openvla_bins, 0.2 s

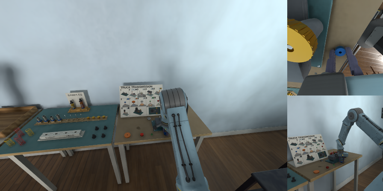R 167 290 828, 0 86 51, 56 42 -71, 25. Camera 1488, 0 -86 -51

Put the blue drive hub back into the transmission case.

126 112 123 128 111 118 0
